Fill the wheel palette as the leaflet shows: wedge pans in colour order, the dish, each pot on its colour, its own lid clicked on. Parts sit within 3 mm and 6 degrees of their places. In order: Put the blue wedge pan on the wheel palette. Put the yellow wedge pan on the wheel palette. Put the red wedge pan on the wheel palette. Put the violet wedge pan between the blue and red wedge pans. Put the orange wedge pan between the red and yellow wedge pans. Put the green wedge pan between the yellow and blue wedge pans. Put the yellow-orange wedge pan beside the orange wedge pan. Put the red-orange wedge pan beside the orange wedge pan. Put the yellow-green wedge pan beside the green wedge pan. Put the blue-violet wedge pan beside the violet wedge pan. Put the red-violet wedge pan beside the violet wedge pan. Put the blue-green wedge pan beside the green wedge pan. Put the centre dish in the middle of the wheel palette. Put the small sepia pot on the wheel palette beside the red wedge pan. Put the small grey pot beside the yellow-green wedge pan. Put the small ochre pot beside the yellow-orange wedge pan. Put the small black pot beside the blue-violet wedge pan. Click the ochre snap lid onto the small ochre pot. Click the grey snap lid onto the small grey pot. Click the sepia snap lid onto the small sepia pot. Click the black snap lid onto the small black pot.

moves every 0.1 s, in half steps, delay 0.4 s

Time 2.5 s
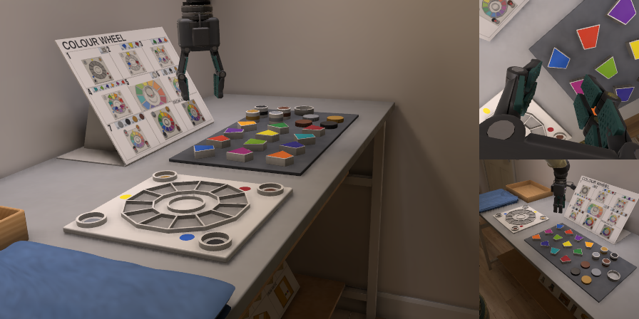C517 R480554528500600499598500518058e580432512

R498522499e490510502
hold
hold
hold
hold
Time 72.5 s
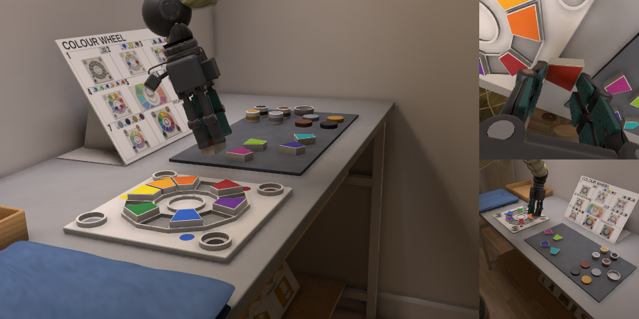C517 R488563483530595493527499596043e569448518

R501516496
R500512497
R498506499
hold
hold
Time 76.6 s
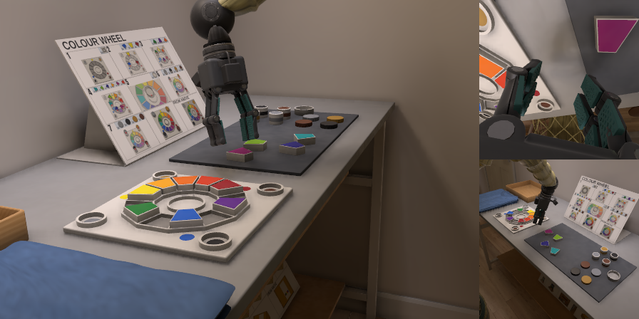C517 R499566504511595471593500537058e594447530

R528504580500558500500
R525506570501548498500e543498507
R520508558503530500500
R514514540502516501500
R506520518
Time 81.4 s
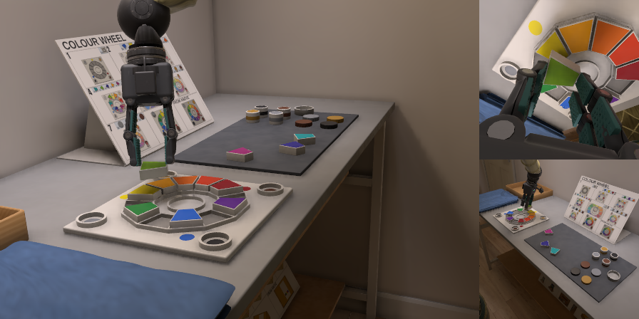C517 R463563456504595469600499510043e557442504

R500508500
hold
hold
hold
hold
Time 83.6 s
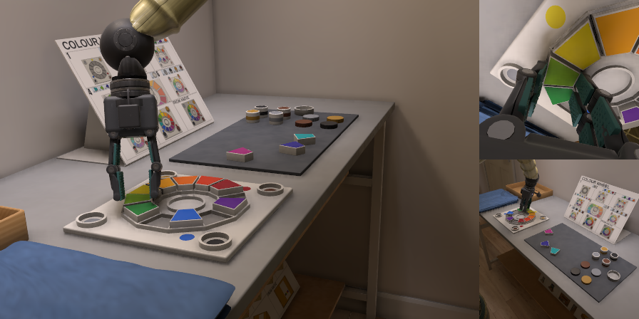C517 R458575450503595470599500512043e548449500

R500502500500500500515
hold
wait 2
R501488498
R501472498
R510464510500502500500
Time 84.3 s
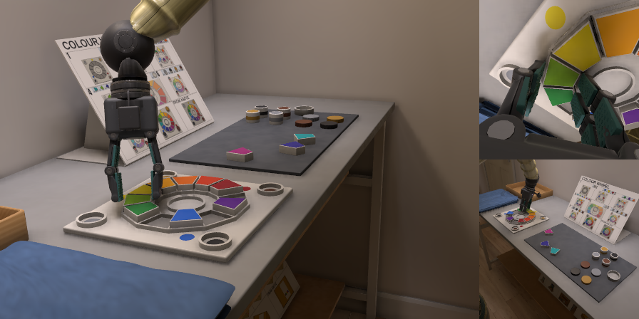C517 R458575450503595470599500512058e548449500

R527466527500504500500e539478522
R546474551500512500500e558476537
R565484572500526500500e575468541
R576490584500534500500e588462541
R581494587498538499500e590464538
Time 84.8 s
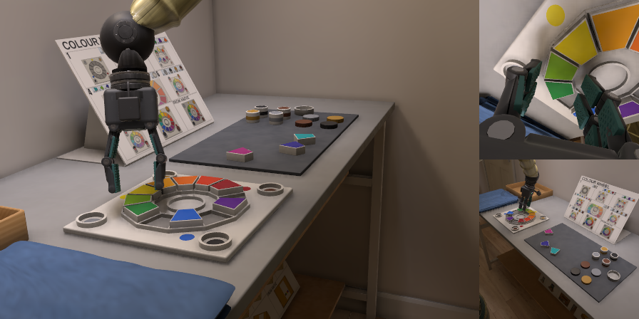C517 R460569452503595470599500511058e553445502

R581496590498540499500e590466535
R581498590501540498500e590468530
R582500589501540498500
R582500589501540498500
R580498589501540498500e587472514
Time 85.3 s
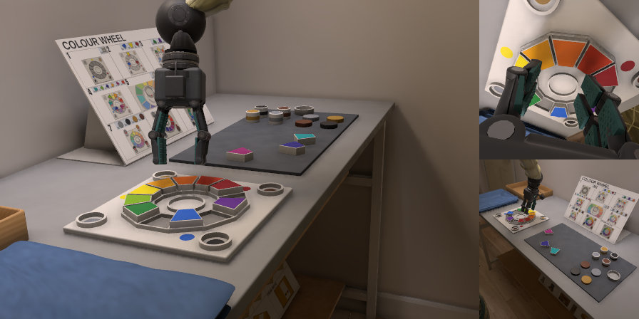C517 R477566470495595469599501487058e571437511

R580498589501540498500e585478513
R581500590501540498500e582478508
R581502590501540498500
R577502586501538498500
R569502577501534498500
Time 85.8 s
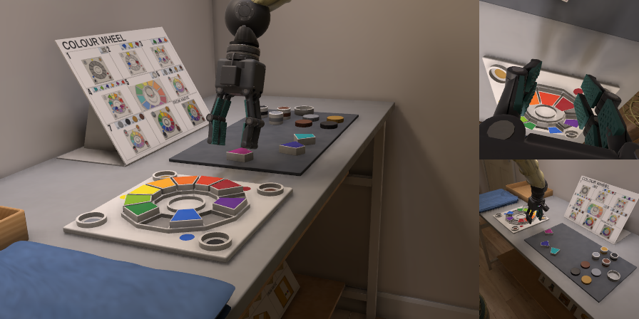C517 R501566497483595474585500447058e601429519

R559506567501524498500e549494504
R546510554501514498500e541506510
R532516537
R514520517
R502516504
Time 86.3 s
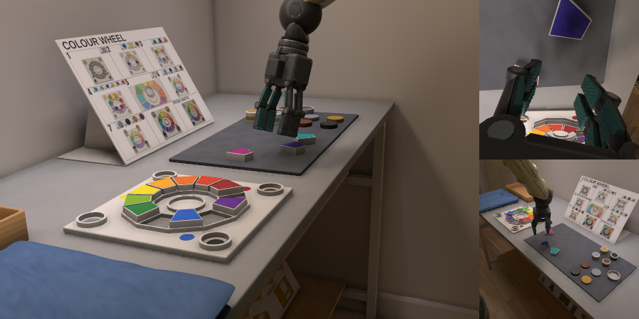C517 R522567520475595480562500421058e620425520

hold
hold
R500500500
hold
hold
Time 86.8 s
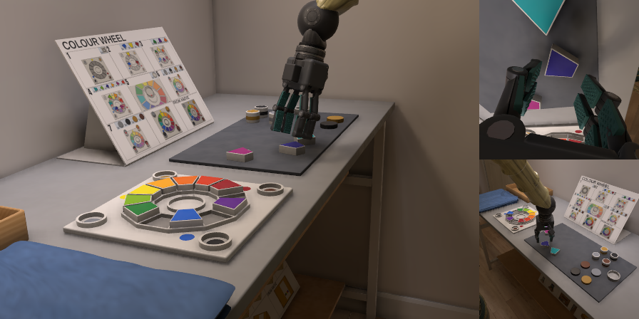C517 R528571527475595482558500419058e623427522

R498508499
R498516499500502500500
R500522500
R500520500
hold
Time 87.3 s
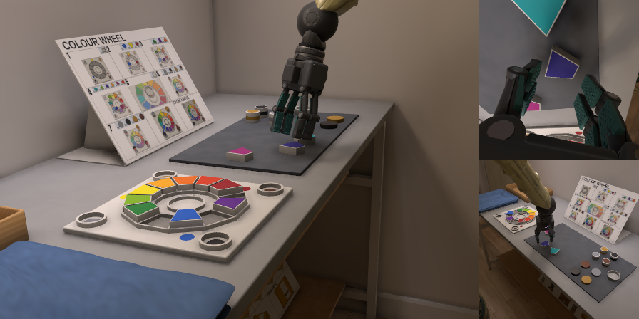C517 R528571527475595482558500419058e622428522

hold
hold
hold
R500500500500500500478
hold
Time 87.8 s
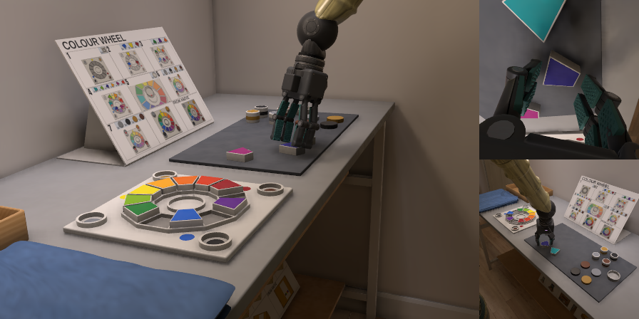C517 R528576527475595482558500418058e620429523

hold
hold
R500496497
R500478497
R498458493500496500490e520482488
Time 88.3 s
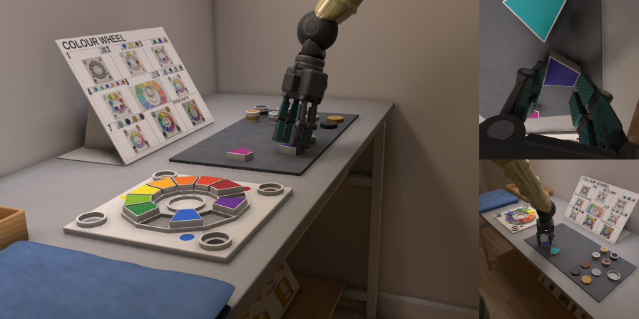C517 R528576527475595482558500418043e620429524

R489448475500484500500e522484489
R480450455500468500500e514492496
R475466446500454500500e504508508
R475478443500442500500e496524520
R475488443500438500500e485532524
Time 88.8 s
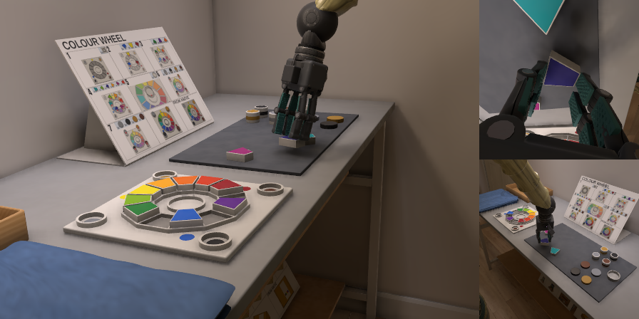C517 R527568525475595481562500421043e623426521

R475492443500436500500e477530522
R476494441499436502500
R476494441497438500500
R476498441498438499500e451522509
R476500441500438500500e445522504
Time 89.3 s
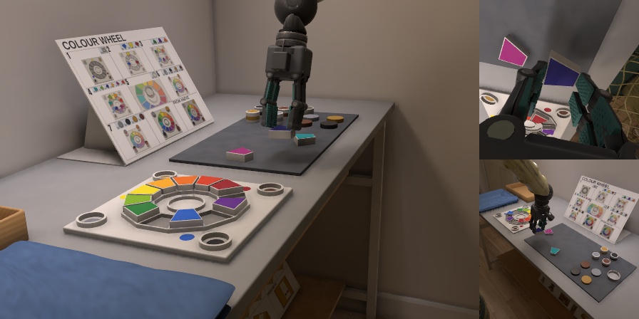C517 R520562510489595472593500464043e620431525

R476500441500438500500e443518500
R477498443500438500500e439516496
R475500443500438500500e437514492
R473500444499438502500
R476500444497436500500
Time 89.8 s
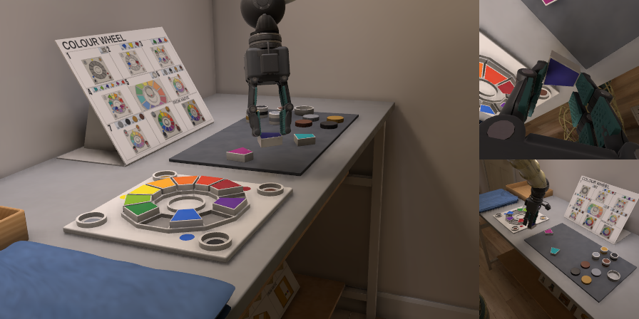C517 R514562494507595470597500523043e606437527

R477500443498438499500
R475500443500440500500e434508477
R475500443500438500500e437510476
R476500444500436500500e438508472
R476500444499438502500e439506468
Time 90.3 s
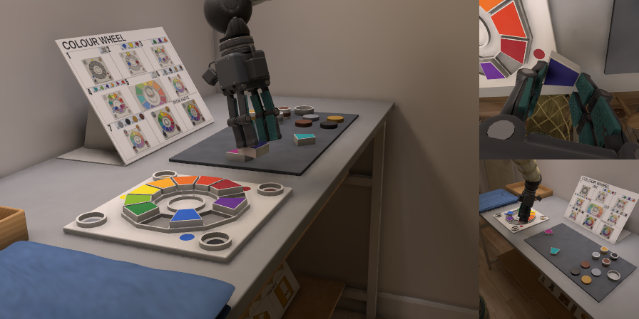C517 R507562478523595479567500574043e588439522

R476500444499438502500e441506464
R476500444500438500500e442506463
R473502444500438500500e442506463
R473502444500438500500e445506463
R473504444500438500500e447508461
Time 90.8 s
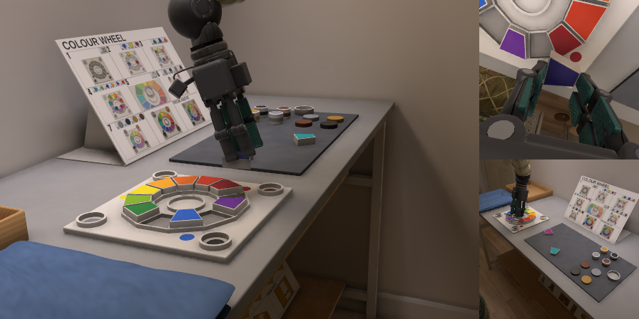C517 R500562463531595495514501599043e571441514

R475508443499440502500e449508458
R473514442499450502500e451510459
R475518446502464501500e452514463
R484522463500482500500
R494524482499494502500
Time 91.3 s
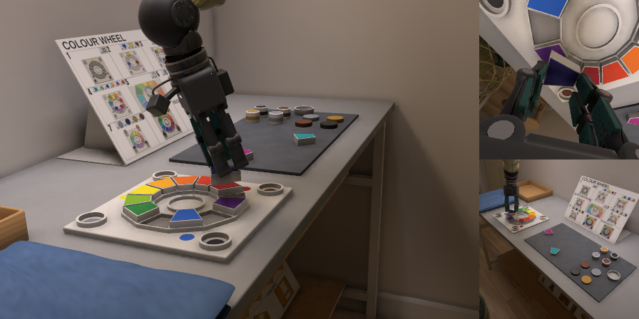C517 R493563449529595512461501592043e558443505

R498518496
R500510500
R500504500500500500500
hold
hold
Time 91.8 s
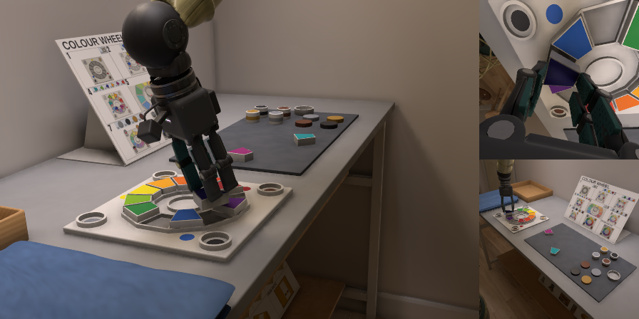C517 R489568439525595518441500581043e548446497

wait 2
R503502497
R507502498
R508504496501500498500
R504506498
R500510500
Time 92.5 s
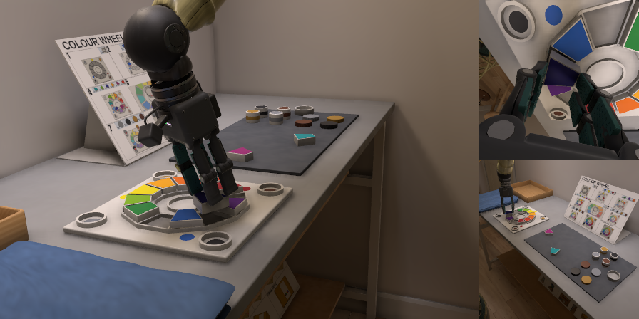C517 R489569439525595518441500581043e547447497

R500510500
R500510500
R500508500
R500508500
R500510500
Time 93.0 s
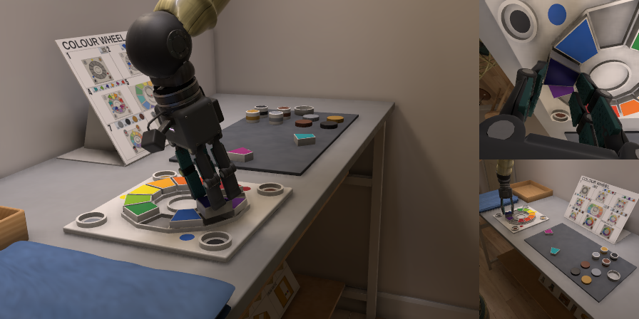C517 R490571439526595518441500581043e546447496

R501510498
R500508497
R500506500
R500504500
Re501506506
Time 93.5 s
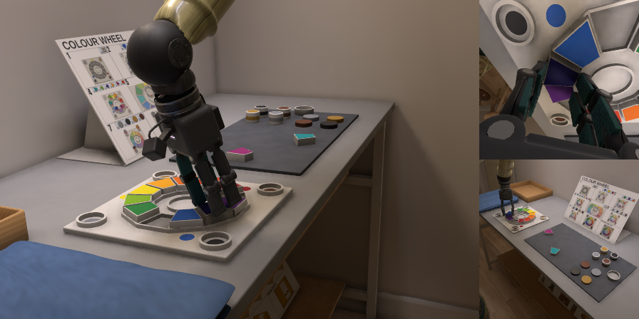C517 R490574439525595518441500581043e545448496

hold
hold
R500500500500500500500
hold
hold
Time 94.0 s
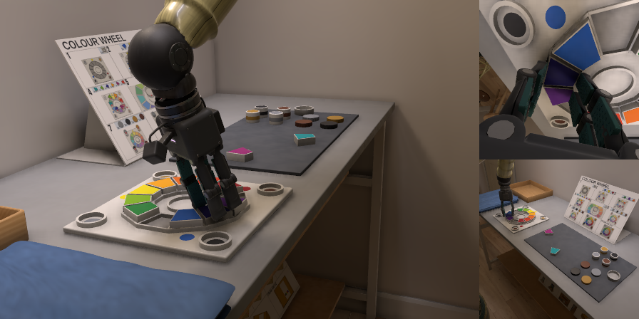C517 R490575439525595519441500581043e545449496

hold
R500500500500500500515
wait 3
R500496500
R500480500
R502464507
R505464532
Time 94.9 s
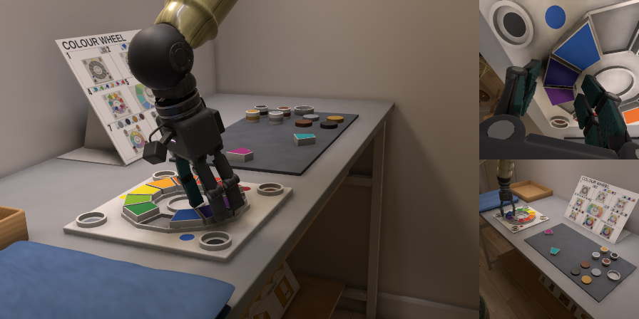C517 R490575439525595518441500581058e545449496

R509472562e542490537
R511482594500496500500e557498557
R514488615500492500500e566502565
R516494625500492500500e569506564
R516498625500492500500e568510562
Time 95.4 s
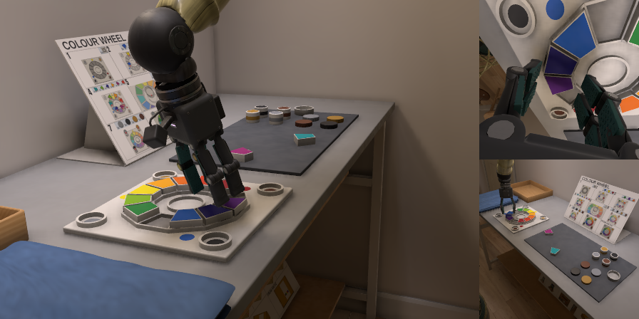C517 R491568443525595519441500581058e552445501

R515500626501492498500e567512557
R514498628501492498500e565512551
R514500628502492501500e564514548
R515500624502492501500e562514544
R514502615503494500500e555516537
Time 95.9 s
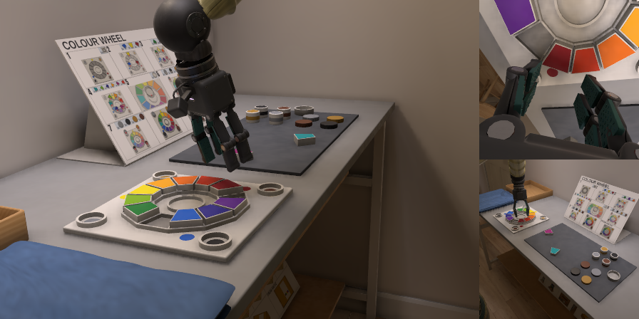C517 R495566476524595519436500577058e570448518

R511506603503494500500
R509510583
R507512560500496500500
R503518534e508516512
R500520513e496516507
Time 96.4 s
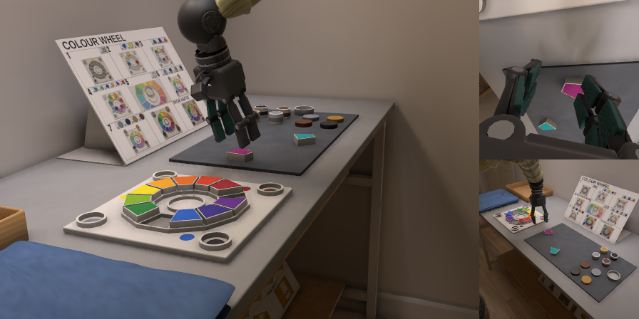C517 R499567509522595521431500572058e586452530

R499512502
hold
R501500498
hold
hold
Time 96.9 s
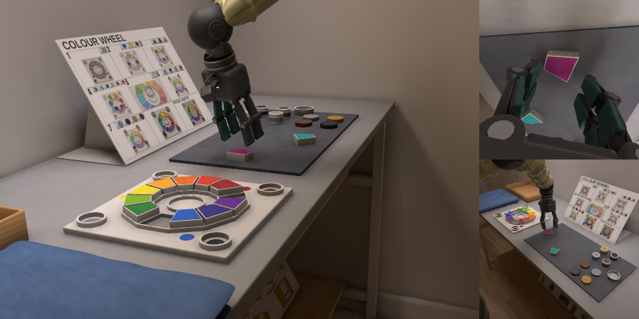C517 R500571521522595521429501571058e589455533

hold
R503504497
R505508494500502500500
R505514494
R504516495
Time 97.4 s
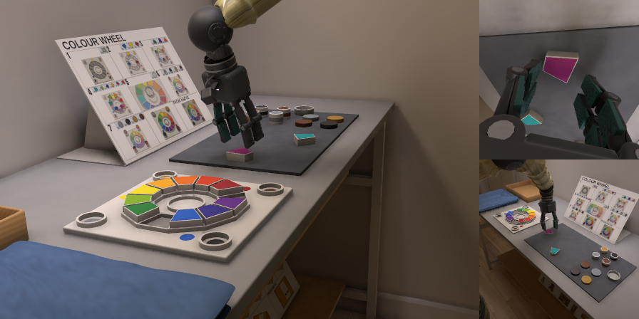C517 R500571521522595521429500571058e589455533

R503516497
R500512500
R500506500
hold
hold
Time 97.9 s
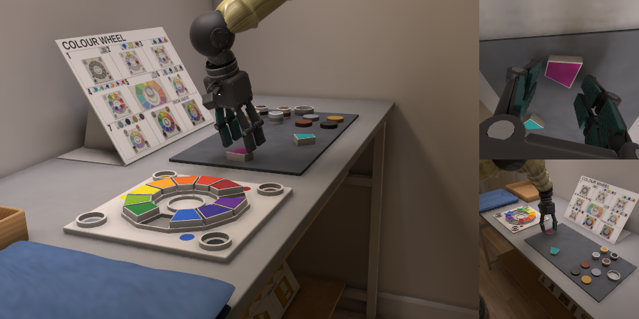C517 R501575520522595521430500571058e588457533

hold
R498500499502500501478
hold
hold
R500498500
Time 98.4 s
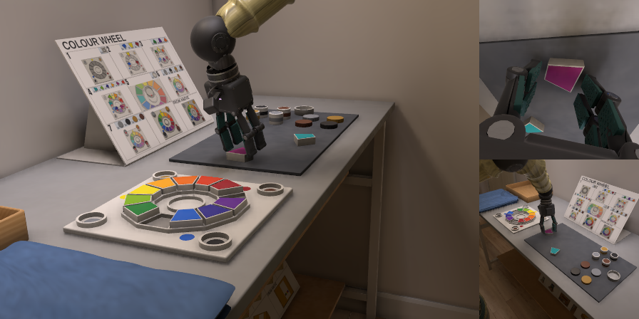C517 R501576520522595521430500571058e587457533

hold
hold
R500488497500500500490
R500468497e511490499
R500454487500510500500e509482495
R501450467501528498500e499476486
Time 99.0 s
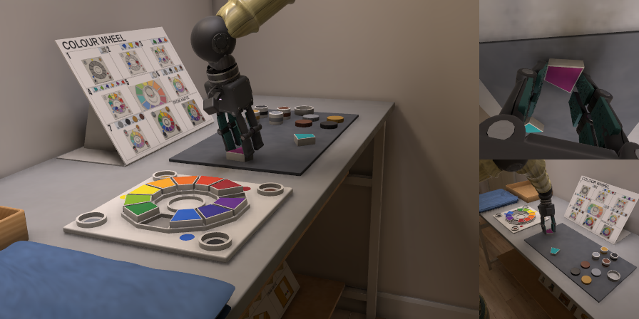C517 R501576520522595522430500571043e587457533

R498458452501544498500e487476481
R497470443498554499500e480482481
R497482441498560499500e478484482
R497488441500564500500e480488483
R497492441500564500500e484488484
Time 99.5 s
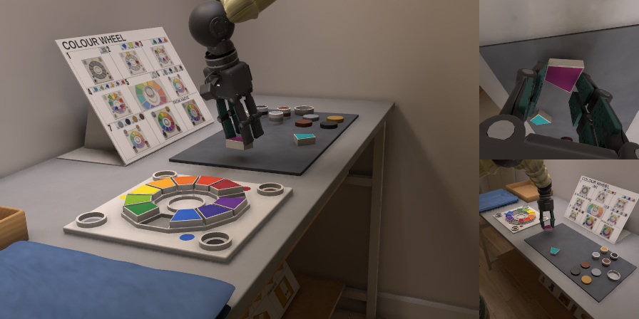C517 R501566515524595519441499580043e588451530

R498494439498562499500e487490487
R498496439498562499500e489490488
R497498438500562500500e493488489
R497500438500562500500e496486489
R498500439499562502500e499484489
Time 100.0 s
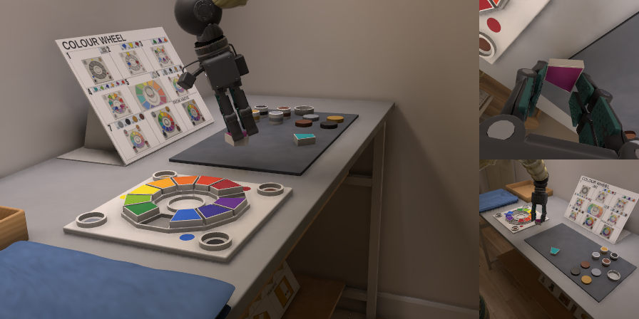C517 R501562499531595503494499600043e583447525

R498500439499564502500e502482488
R497500441500564500500e503480487
R496500439500562500500
R497502438499562502500
R497504441499562502500e501472480
